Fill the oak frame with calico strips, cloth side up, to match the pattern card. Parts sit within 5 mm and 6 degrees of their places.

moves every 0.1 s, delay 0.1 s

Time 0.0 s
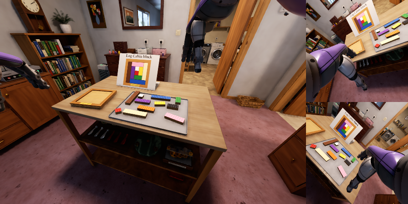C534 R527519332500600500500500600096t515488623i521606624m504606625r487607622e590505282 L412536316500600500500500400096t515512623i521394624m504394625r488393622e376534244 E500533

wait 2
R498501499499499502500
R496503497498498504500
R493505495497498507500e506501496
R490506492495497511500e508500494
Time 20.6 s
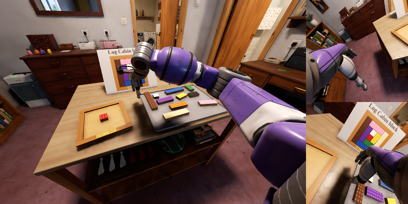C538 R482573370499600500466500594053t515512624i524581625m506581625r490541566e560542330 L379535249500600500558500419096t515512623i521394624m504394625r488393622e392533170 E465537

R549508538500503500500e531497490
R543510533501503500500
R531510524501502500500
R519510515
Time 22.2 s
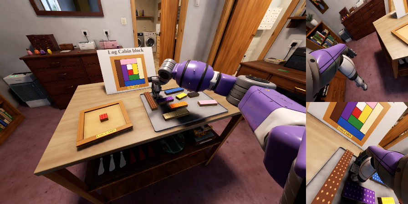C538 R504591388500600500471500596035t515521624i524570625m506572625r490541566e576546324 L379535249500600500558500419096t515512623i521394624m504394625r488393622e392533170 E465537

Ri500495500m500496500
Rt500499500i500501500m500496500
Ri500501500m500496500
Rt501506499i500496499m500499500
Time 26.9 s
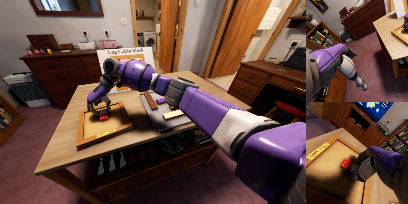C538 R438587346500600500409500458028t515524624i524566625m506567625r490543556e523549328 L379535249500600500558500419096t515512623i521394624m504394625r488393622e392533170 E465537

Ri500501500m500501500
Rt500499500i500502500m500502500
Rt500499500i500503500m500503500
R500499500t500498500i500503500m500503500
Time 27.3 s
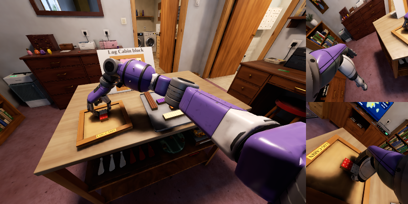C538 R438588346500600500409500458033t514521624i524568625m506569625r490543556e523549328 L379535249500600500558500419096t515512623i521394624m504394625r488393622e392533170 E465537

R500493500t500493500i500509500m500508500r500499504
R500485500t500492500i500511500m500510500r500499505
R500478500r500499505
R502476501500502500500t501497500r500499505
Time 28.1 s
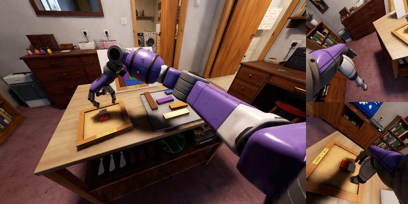C538 R446575349500600500404500472053t515512624i524581625m506581625r490540565e530545330 L379535249500600500558500419096t515512623i521394624m504394625r488393622e392533170 E465537

R558495523500521500500
R558497522500520500500
R559497522499519500500
R560498523499519500500
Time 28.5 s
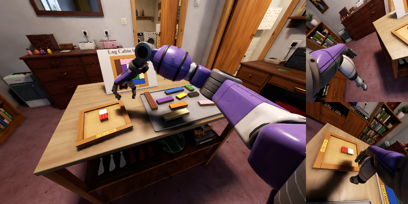C538 R470573359500600500400500502053t515512624i524581625m506581625r490540566e555544330 L379535249500600500558500419096t515512623i521394624m504394625r488393622e392533170 E465537

R559499523500519500500e550492485
R559500522500519500500
R559501522500519500500
R560502523500520499500
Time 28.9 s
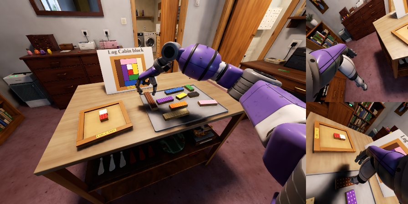C538 R495573368499600500404499529053t515512624i524581625m506581625r490540566e576542324 L379535249500600500558500419096t515512623i521394624m504394625r488393622e392533170 E465537

R560503523500520499500
R559503523500519500500
R559504523500520500500
R559505523500521500500
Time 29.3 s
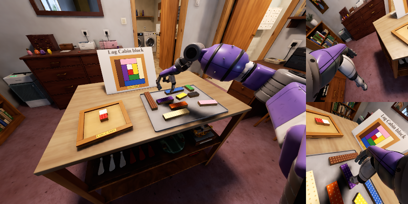C538 R520574378499600500417499555053t515512624i524581625m506581625r490540566e591539316 L379535249500600500558500419096t515512623i521394624m504394625r488393622e392533170 E465537

R555507521500520500500
R548509518500519500500
R534509513500516499500
R520508508500512499500
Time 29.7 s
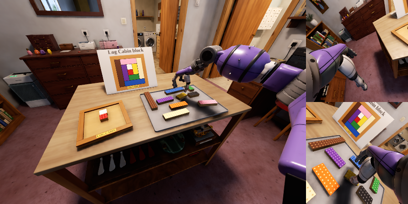C538 R541577386499600500436499576053t515512624i524581625m506581625r490540566e600536308 L379535249500600500558500419096t515512623i521394624m504394625r488393622e392533170 E465537

R509506503
R503504501500503500500
hold
hold
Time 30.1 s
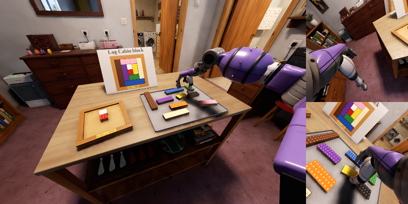C538 R545579387499600500443500582053t515512624i524581625m506581625r490540566e601535307 L379535249500600500558500419096t515512623i521394624m504394625r488393622e392533170 E465537

hold
R500510499t500506500i500495500m500496500
R500521499500501499500
R500526500i500495500m500496500
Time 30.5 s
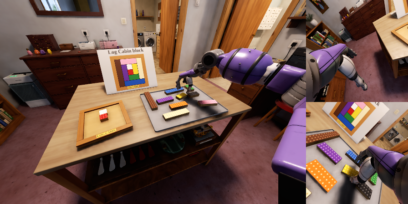C538 R545582387500600500443500582048t515515624i524578625m506578625r490540566e601535307 L379535249500600500558500419096t515512623i521394624m504394625r488393622e392533170 E465537

R499522500t500504500i500495500m500496500
R500515500t500504500i500495500m500496500
R500508500t500504500i500495500m500496500
R500503500t500504500i500495500m500496500
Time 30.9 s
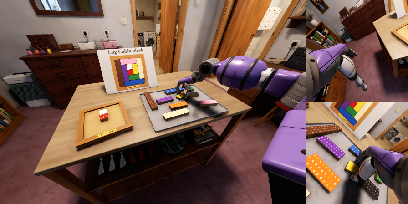C538 R545590387500600500443500582037t515520624i524572625m506573625r490540566e601536307 L379535249500600500558500419096t515512623i521394624m504394625r488393622e392533170 E465537

Rt500504500i500495500m500496500
Rt500504500i500495500m500496500
Rt500499500i499500500m500496501
Rt500506499i499497499m500499500
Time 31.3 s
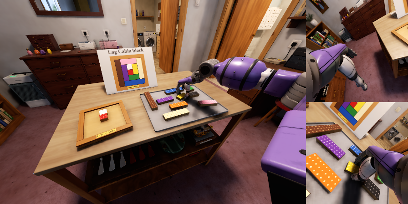C538 R545590387500600500443500582031t515522625i524568626m506569625r490540566e601537307 L379535249500600500558500419096t515512623i521394624m504394625r488393622e392533170 E465537

Rt501518496i499492498m500495498r500500498
Rt502528491i498487496m500490495r500500497
Rt503529491i498485496m499488495r500500497
Rt503528491i498484495m499486495r500500497
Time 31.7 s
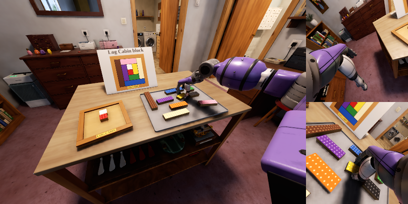C538 R545590387500600500443500582028t515525624i524567625m506569625r490541563e601537307 L379535249500600500558500419096t515512623i521394624m504394625r488393622e392533170 E465537

R500497501r500500497
R501492501500501501500m500487495r500500497
R500485501r500501497
R498479499501499500500
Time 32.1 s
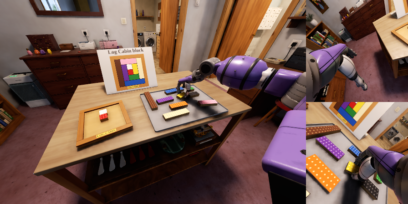C538 R545587387500600500444500583028t515525624i524567625m506568625r490541559e601536306 L379535249500600500558500419096t515512623i521394624m504394625r488393622e392533170 E465537

R487476495500491500500r500501498
R474476490500484500500
R460481484500479500500r500501498
R450485479500477500500e484504516
